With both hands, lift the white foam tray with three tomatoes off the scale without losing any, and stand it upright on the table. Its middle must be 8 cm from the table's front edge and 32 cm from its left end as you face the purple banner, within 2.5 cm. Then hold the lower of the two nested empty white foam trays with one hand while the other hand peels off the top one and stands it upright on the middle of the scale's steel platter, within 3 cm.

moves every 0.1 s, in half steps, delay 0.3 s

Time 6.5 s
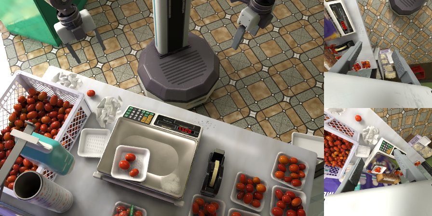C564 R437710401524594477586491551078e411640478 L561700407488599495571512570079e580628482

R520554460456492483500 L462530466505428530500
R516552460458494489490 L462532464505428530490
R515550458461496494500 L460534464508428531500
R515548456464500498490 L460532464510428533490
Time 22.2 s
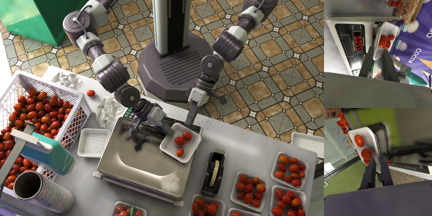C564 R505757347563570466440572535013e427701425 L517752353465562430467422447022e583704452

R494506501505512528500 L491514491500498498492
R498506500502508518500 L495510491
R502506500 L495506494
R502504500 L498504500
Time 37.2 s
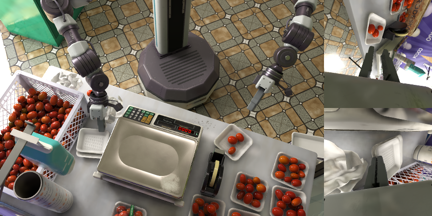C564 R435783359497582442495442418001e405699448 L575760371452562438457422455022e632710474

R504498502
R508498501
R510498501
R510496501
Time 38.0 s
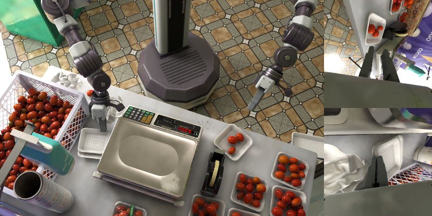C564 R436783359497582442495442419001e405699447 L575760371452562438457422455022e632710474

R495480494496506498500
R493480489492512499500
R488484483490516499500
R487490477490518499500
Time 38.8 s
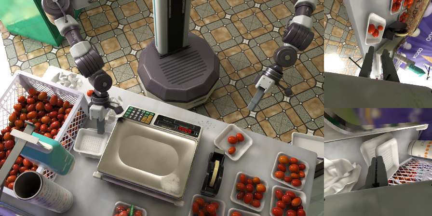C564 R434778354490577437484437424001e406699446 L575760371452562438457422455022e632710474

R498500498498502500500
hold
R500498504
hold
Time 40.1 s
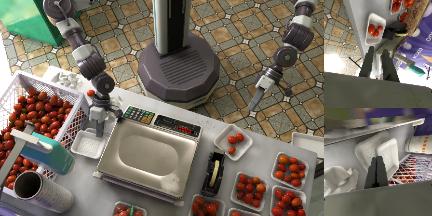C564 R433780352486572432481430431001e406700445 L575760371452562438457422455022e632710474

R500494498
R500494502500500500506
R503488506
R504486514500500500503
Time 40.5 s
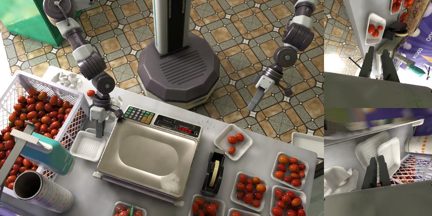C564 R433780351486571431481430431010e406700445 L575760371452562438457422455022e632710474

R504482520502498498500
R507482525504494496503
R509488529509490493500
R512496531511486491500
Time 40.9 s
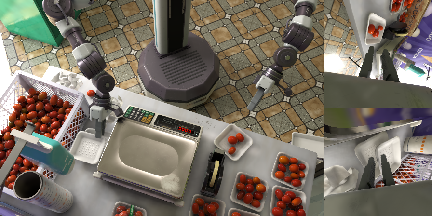C564 R433778352486571431481430431019e406700446 L575760371452562438457422455022e632710474

R511504527513486490500
R511510523511488491500
R508514515509490493500
R505516507506492497500
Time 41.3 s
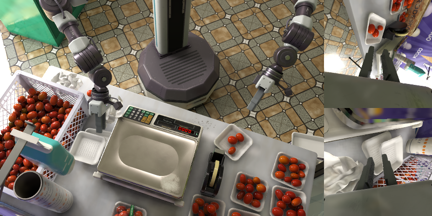C564 R435776358494576435482435426022e403698450 L575760371452562438457422455022e632710474

R502510504
hold
hold
R500496502500500498500
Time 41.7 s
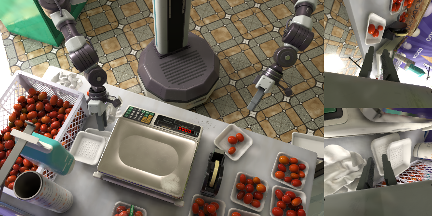C564 R436780361502580440485441421022e402698452 L575760371452562438457422455022e632710474

hold
R502498502500500500500
R502498502
R500500502
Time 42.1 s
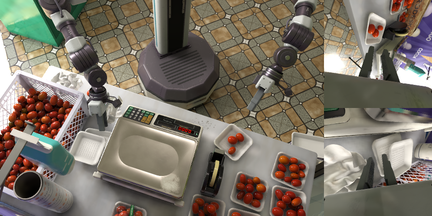C564 R436780361503580440485441421022e402698452 L575760371452562438457422455022e632710474

R498510498
R495522494500500500495
R497524490
R499520490500500500491
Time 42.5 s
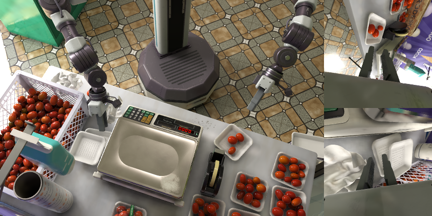C564 R436780361503580440485441420022e402698452 L576760371452562438457422455022e632710474

R501514492
R504510496
R502504498
R500500500
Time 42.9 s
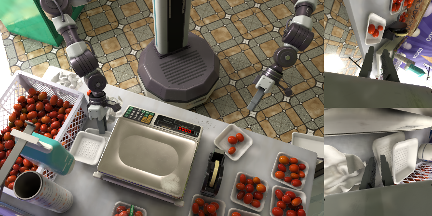C564 R436786358503580441485442420013e404699449 L575760371452562438457422455022e632710474

hold
R500498502
R500498502500500500487
hold
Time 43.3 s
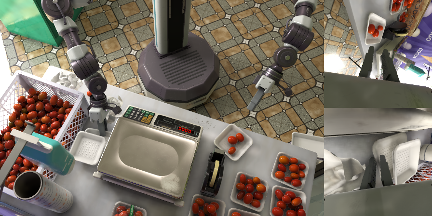C564 R436787357503580440485441420013e405700448 L575760371452562438457422455022e632710474

hold
hold
hold
hold
hold
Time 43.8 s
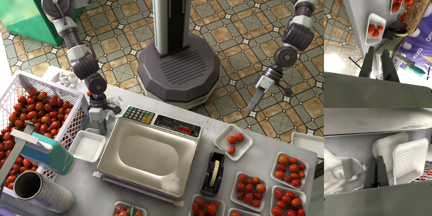C564 R436787357503580441485442420003e405700448 L575760371452562438457422455022e632710474

hold
R502496502498500500500
R502494500492500501500
R500492500488500503500
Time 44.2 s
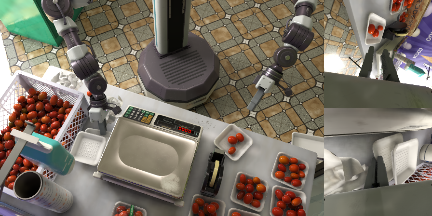C564 R436787357503580441485442420002e405700448 L575760371452562438457422455022e632710474

R500490500484500504500
R502488498482500504500
R504486498486500502500
R502486500492504501500
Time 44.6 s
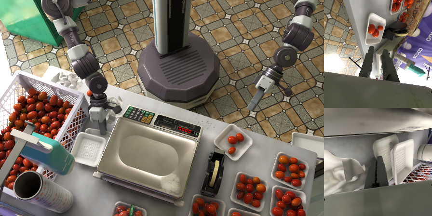C564 R436787357503578437486438423001e404700449 L575760371452562438457422455022e632710474

R504484502496506500500
R504480500498506500500
R504480500498506500500
R504484500500506500500
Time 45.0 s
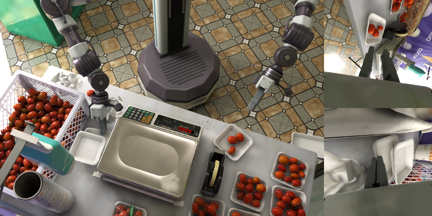C564 R436785356501571430486431429001e403700451 L575760371452562438457422455022e632710474

R504490500500504500500
R502492500
R502494502500502500500
hold
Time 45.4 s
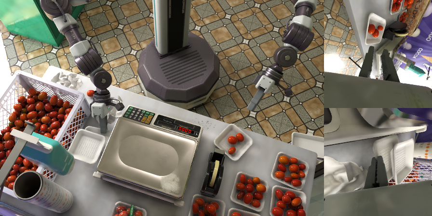C564 R437781356497571429483430431001e403700450 L575760371452562438457422455022e632710474

hold
R500498502
R500496502
R500484502
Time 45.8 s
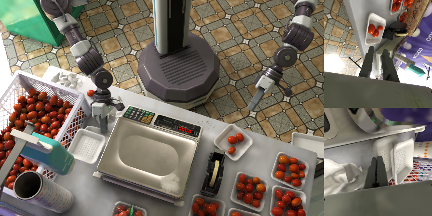C564 R437781356496571430482430431001e403700450 L575760371452562438457422455022e632710474

R500470502
R500460504
R500454504
R500450502
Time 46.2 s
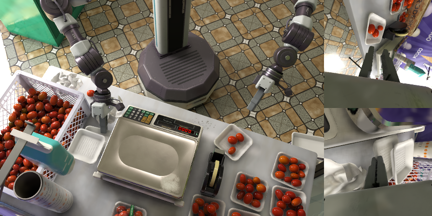C564 R437780355496571430482430431001e403699450 L575760371452562438457422455022e632710474

R502452502
R502450502
R500450502
R500450502
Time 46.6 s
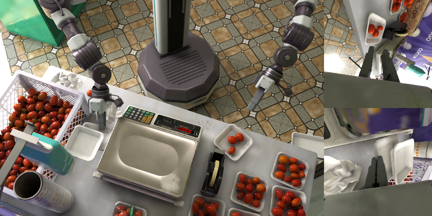C564 R437771356496571430482430431001e402698452 L575760371452562438457422455022e632710474

R502448502 L498496502
R511444507 L490492503502500502500
R523442511500496500500 L479488506506502503500
R542452519500484502500 L463482508513504507500
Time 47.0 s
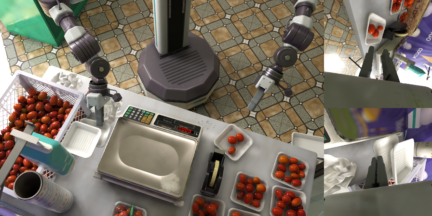C564 R437761356496571429482430431001e401696454 L575760371452562438457422455022e632710474

R557466526500472502500 L449476510517504510500
R570478530500466500500 L429468512519508512500
R574486534500464500500 L413462516521510512500
R579492537500464500500 L407458515519512508500
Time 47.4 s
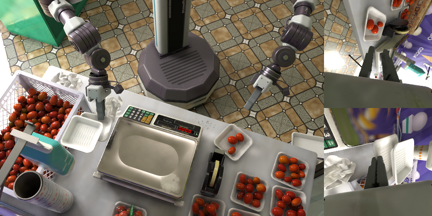C564 R442750358500571430486430430001e401695454 L571758372450564441458423452022e630708472

R581494539500462500500 L403456515515512504500
R585498541500462500500 L403456513508512499500
R588500544500462500500 L405458513503512494500
R588502544500464500500 L407460511497512490500
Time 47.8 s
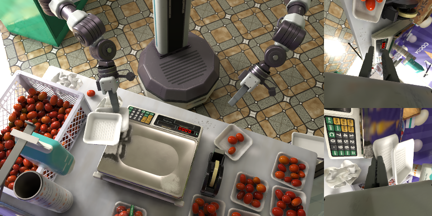C564 R457747364517571432504430428001e400694455 L554751374441567455461427444022e620702464

R585504543500466500500 L409462510492512485500
R579506539500468498500 L410464508488512479500
R569506537500472498500 L414468506485512478500
R554506532500478500500 L426478502483510478500
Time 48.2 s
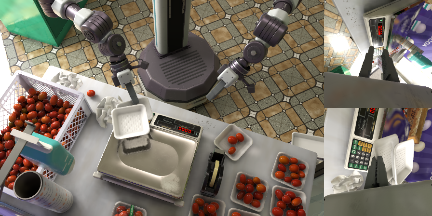C564 R475747373534571439524430432001e401694453 L533742376440571462453431445022e606694457

R545506525500484500500 L442486501484508480500
R534506518500488500500 L458494499486504483500
R524508513500492500500 L470500497490502487500
R513504509 L475506497
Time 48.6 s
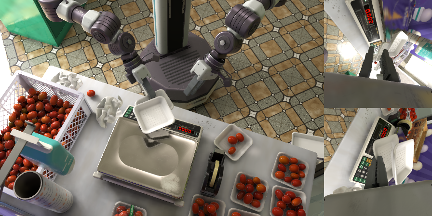C564 R490749380546571447537430439001e404695449 L515736376448576460438435457022e590685453

R504500504500498498500e500490500 L484508498e478502500
L492506501498500500500
hold
hold
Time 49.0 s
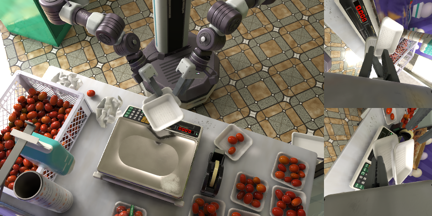C564 R495751382550571450540430441001e405696446 L507736375455577455431438462022e581682452

hold
hold
hold
L502498502
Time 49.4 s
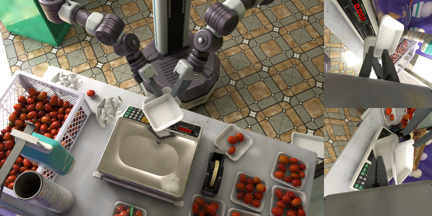C564 R495751382551571450540430441001e405695447 L506737375455577455431438463022e580682452

hold
hold
hold
L498512498502502500500
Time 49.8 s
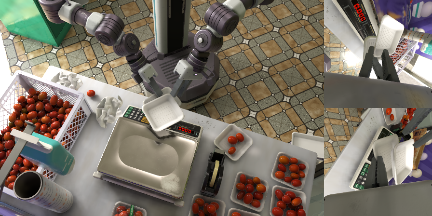C564 R495751382551571450540430441001e405695447 L506737375455577455431438463022e580682452

L495524493504504500495
L491526491504504500500
L491520493502502500491
L494514497
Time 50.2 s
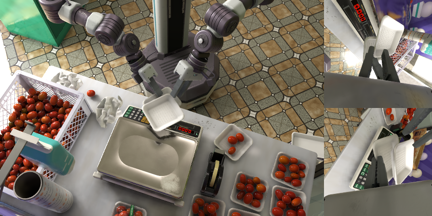C564 R495751382550571450540430441001e405695447 L506738374455577456431438463022e579683452

L496510498
L498506500
L498502502
hold
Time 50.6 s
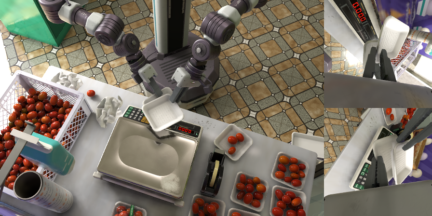C564 R495751382551571450540430441001e405695447 L504743372454578458430439463013e574685452

hold
L502498504500500500487
hold
hold
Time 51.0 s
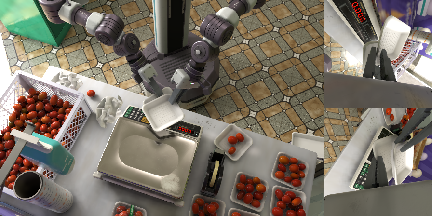C564 R495751382551571450540430441001e405695447 L503745372454578458430439463013e573686451

hold
hold
hold
hold
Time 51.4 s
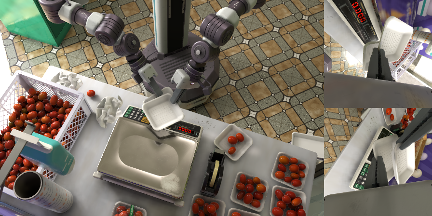C564 R495751382551571450540430441001e405695447 L503745372454578458430439463003e573686451

hold
hold
hold
hold
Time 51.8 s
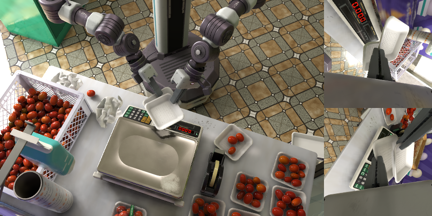C564 R495751382551571450540430441001e405695447 L503745372454578458430439463002e573686451

L500494504496500504500
L500488504493500511500
L503480506493500513500
L502474504493500513500
